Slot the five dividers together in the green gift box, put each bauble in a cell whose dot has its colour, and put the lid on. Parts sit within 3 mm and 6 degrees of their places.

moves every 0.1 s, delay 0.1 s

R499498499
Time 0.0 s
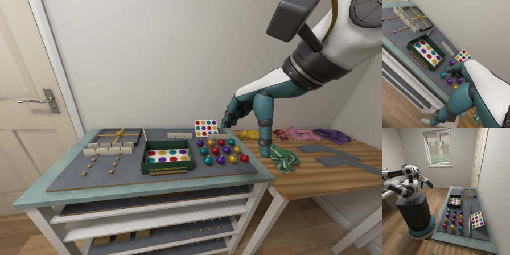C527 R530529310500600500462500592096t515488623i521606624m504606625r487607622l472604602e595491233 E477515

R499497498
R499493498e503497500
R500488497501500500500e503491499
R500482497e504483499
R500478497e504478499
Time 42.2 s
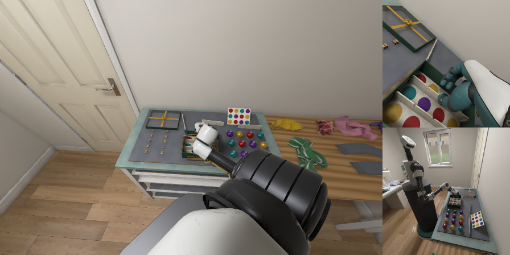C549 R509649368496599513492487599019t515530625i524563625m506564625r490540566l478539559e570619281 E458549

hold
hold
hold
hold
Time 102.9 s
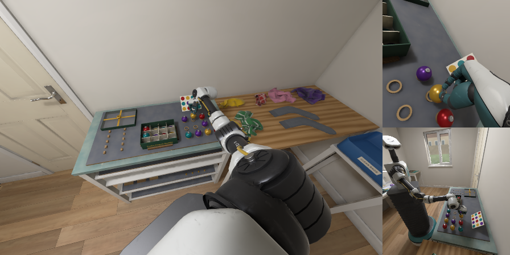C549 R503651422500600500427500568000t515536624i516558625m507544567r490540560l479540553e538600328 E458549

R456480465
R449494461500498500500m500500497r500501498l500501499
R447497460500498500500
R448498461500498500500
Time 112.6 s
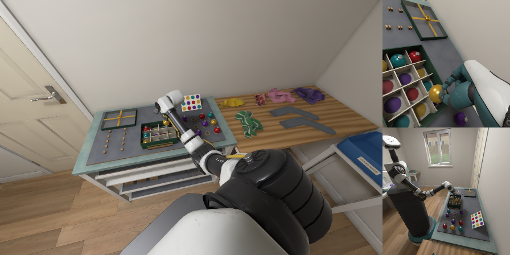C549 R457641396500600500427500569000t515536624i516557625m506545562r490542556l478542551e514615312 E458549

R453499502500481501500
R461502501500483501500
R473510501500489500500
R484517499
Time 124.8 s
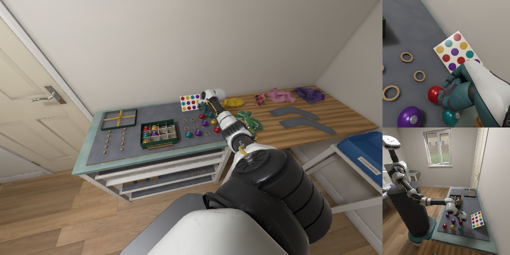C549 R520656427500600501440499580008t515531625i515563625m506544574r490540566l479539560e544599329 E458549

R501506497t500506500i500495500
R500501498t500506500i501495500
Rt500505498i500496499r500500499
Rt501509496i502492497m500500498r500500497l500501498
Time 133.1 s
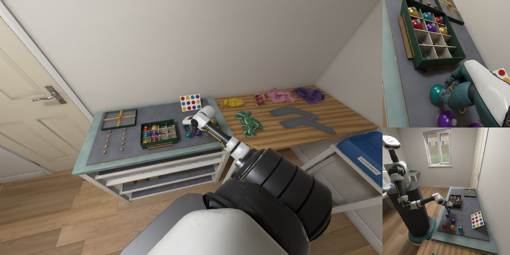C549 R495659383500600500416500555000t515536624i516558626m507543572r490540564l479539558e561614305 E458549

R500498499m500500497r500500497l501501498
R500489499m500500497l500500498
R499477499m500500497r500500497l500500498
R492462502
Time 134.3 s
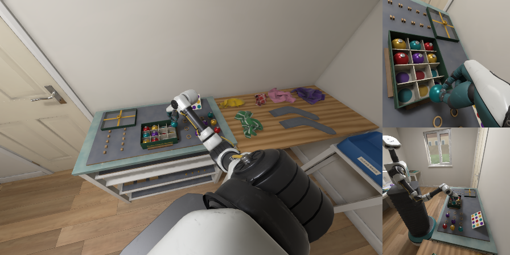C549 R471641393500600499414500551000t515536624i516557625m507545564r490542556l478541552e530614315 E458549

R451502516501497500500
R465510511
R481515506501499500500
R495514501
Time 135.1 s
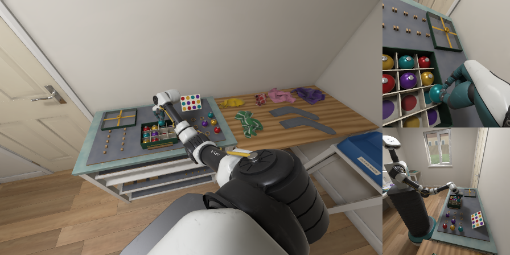C549 R451647400500600500412500547000t515536624i516557625m507546563r490543556l478542551e507607319 E458549

R500505499
R501512499
R501520499
R501522499
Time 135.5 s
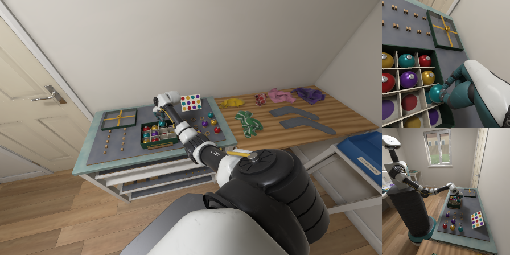C549 R451650400500600500412500547000t515536624i516557625m507546563r490543556l478542551e507607319 E458549

R500519498
R500513498
hold
hold
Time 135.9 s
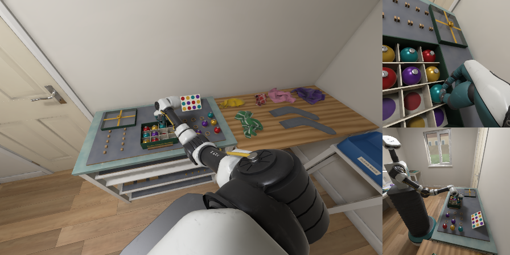C549 R451657400500600500412500547000t515536624i516557625m507546563r490543556l478542551e506607319 E458549

R500498499
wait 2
R500499499t501506498i501493498
R500500499t501500500i500499500
Rt500498500i500502500
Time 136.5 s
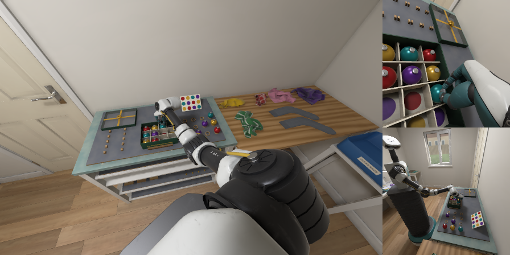C549 R451658400500600500412500547001t515536624i516558626m507546563r490543556l478542551e506607319 E458549

R500497498t500496500i500504500
R501486498t500496500i500505500
R504477498500501500500m500500501
R512475498500506500500t500498500i499502500m500501503r500499502l500499501
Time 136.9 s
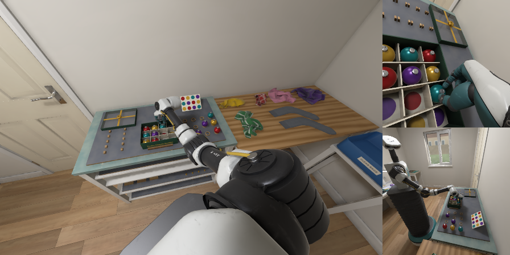C549 R451657400500600500412500547006t515532624i516561626m507546563r490543556l478542551e506607319 E458549

R522483497500511500500m500498507r500498506l501498505
R532491496500516500500m499498508r500498504l500498504
R539496495500518500500r500498506l501498504
R542498495500520500500r500499505l501499505
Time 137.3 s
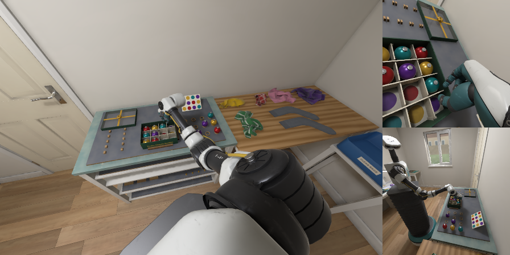C549 R460650400500600500420500560008t515531624i515563626m506544570r490541560l478540555e513612316 E458549

R542499495500520500500m500500502l501500504
R541499496500520500500m500500502
R541499496500520500500m500500502r500500501
R542499496500521499500r500500501
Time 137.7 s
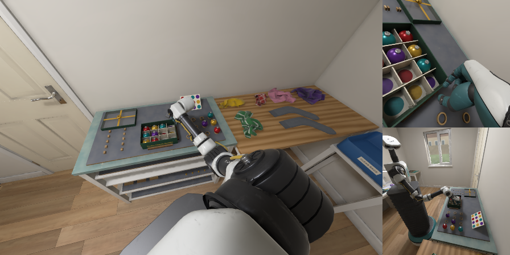C549 R476650398499600500439500579008t515531624i515563626m506543573r490540565l479539559e527617311 E458549

R541499495500520499500m500500501
R541499495500520500500
R541499495500520500500
R542499496500521500500
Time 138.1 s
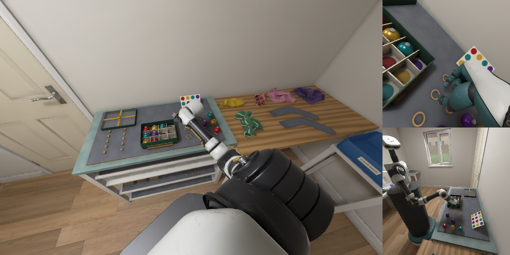C549 R492650397500600500462499592008t515531624i515563626m506543574r490540566l479539559e540619308 E458549

R542499496500521499500
R541499496500520499500
R541500495500520500500
R541499495500520500500
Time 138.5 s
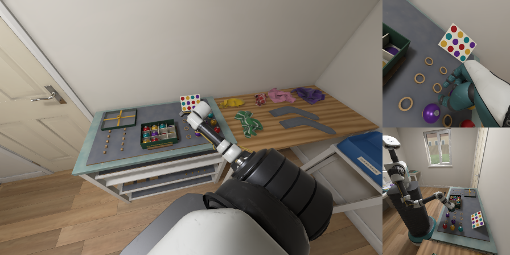C549 R508651396500600500488500599008t515531624i515563626m506543574r490540566l479539559e553617305 E458549

R542500496500520500500
R541499496500520499500
R541500496499520500500
R541499496500521500500
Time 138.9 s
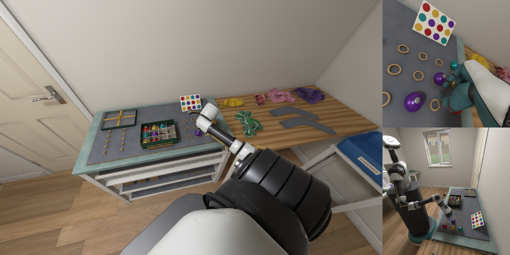C549 R524651394500600501515499599008t515531624i515563626m506543574r490540566l479539559e566612304 E458549

R541499496500521500500
R536499496500520499500
R530501497500518499500
R521509498500512500500
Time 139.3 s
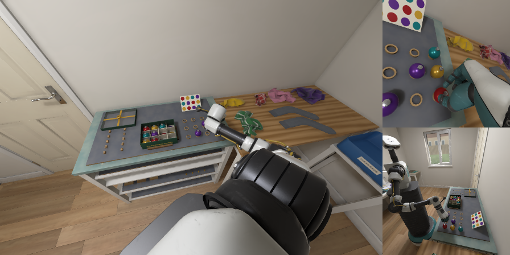C549 R538651393500600500540500592008t515531624i515563626m506543574r490540566l479539559e577603305 E458549

R514516498
R507513499
R502506499
R499500500500500499500
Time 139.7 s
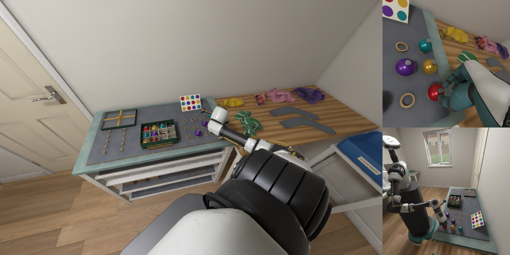C549 R544656393500600500547500588008t515531624i515563626m506543574r490540566l479539559e579602303 E458549

hold
hold
hold
R499503501t500505500i501494500
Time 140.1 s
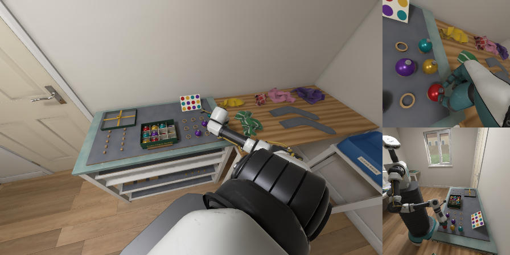C549 R544656393500600500547500588008t515531624i515563626m506543574r490540566l479539559e578603303 E458549

R499506502
R499506502t500505500i501493500
Rt500505500i501493500
Rt500503499i500495498
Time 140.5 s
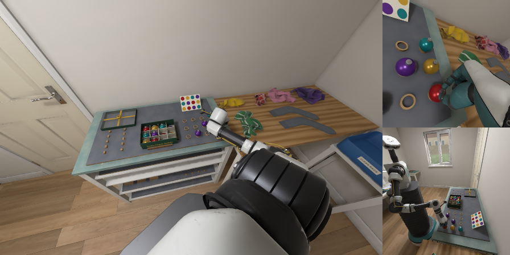C549 R544658394501600500547499588002t515534625i516558626m506543574r490540566l479539559e576605303 E458549

Rt501509497i501491496m500500498r500500498l500500499
Rt502514495i502488494m500500497r500500497l500500497
Ri502487495m500500497l501500497
Rt501512496m500500497r500500497
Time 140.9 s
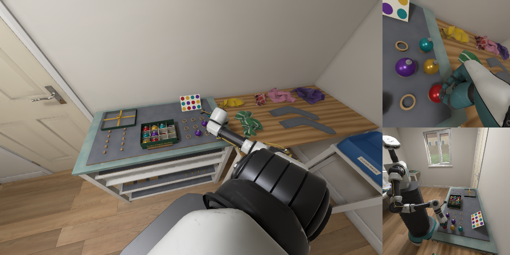C549 R544659394501600500547499588000t515536624i516557626m506544572r490540564l479539557e576605303 E458549

R498497499m500500497r500500497l501501498
R498487499m500500497l500500498
R497473499t502511496m500500497r500500497l500500498
R489458499m500500497l500500498
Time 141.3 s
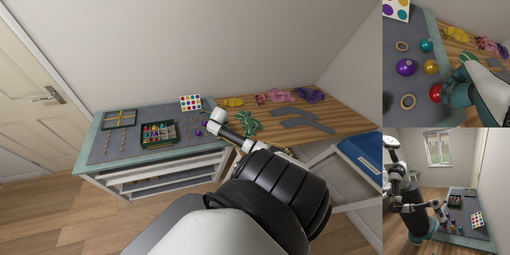C549 R544656393501600500547499588000t515536624i516557626m506544569r490540561l479540555e577604303 E458549

R477454498500498500500m500500497r500501497l500501498
R460465497500493500500
R448481496499488500500m500500497l500501498
R438494495499486500500r500501498
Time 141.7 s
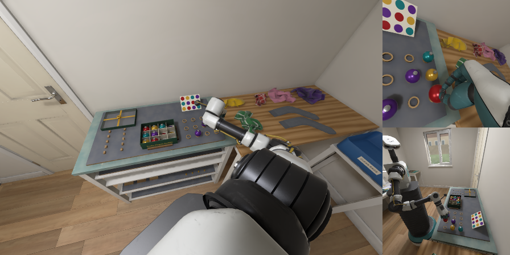C549 R534642393500600501543499591000t515536624i516557626m506544566r490541558l479540552e577600308 E458549

R435497495500487500500
R435499494500488500500m500501499r499501499l500501499
R435498494500488500500
R435498494500487500500
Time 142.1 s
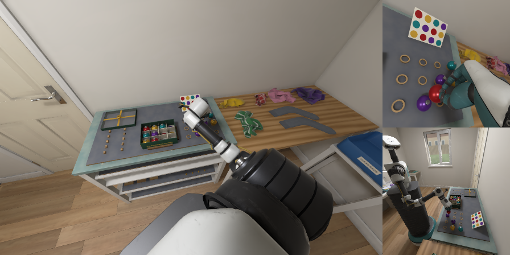C549 R510641391500600500526500596000t515536624i516557626m507545563r490542556l478541551e552618305 E458549

R436498494500487500500r500501500
R436498494500487500500
R436498494501488500500
R436498494501488501500
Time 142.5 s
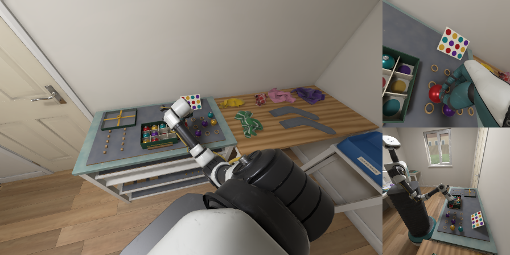C549 R486641389501600499510501600000t515536624i516557626m507545563r490542556l478542551e525623302 E458549

R437498493500488501500
R440499494500487501500
R445502494500488500500
R460510495501491500500
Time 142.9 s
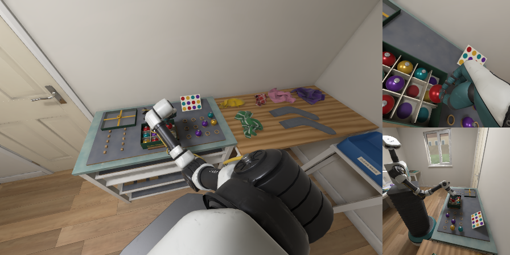C549 R463641388500600500493500600000t515536624i516557626m507545563r490543556l478542551e505620299 E458549

R476517496
R491515498
hold
R500499499
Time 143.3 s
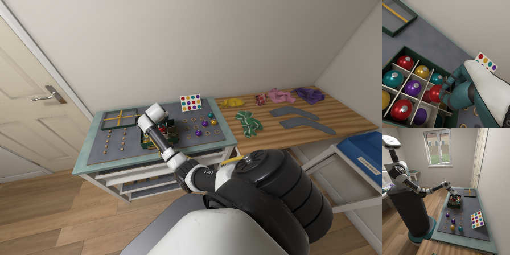C549 R454647387500600500488500599000t515536624i516557626m507545563r490543556l478542551e498619297 E458549

hold
R500499498
hold
hold
R501498498
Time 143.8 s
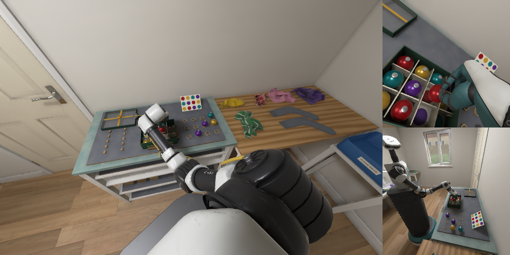C549 R454647387500600500488500599000t515536624i516557626m507545563r490543556l478542551e498619297 E458549

hold
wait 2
R501505500
R501512501
R501520501
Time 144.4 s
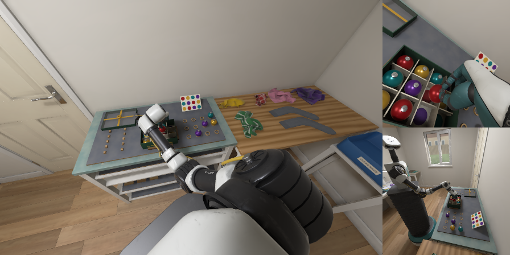C549 R454647387500600500488500599000t515536624i516557626m507545563r490543556l478542551e499619297 E458549

R501522500
R501520499
R500514499
hold
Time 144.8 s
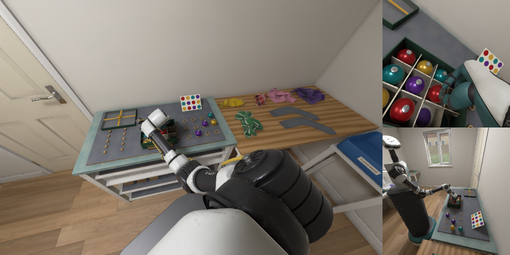C549 R455656387500600500488500599000t515536624i516557626m507545563r490543556l478542551e500620296 E458549

R500501499
hold
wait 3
R499497499
hold
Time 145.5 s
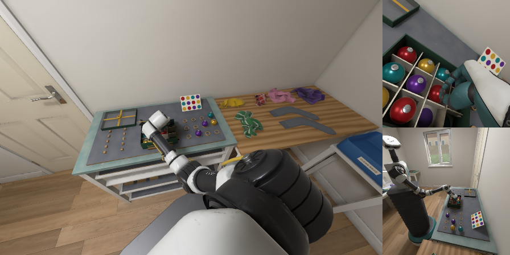C549 R454658388500600500488500599000t515536624i516557626m507545563r490543556l478542551e500620296 E458549

hold
hold
R500499499t502509498i502490497
R500500499t501503499i501497499
Rt500499500i500501500
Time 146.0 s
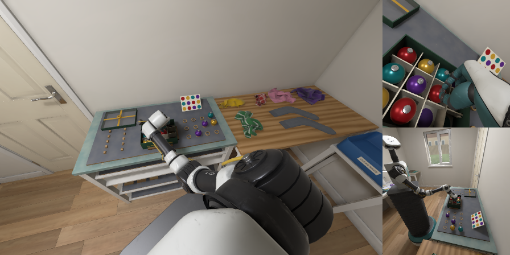C549 R454658388500600500488500599000t515536624i516557626m507545563r490543556l478542551e500620296 E458549

R500497498t500497500i499503500
R501487498t500496500i499504500
R505478498
R521476499i500504500m500499503r500499502l500499502
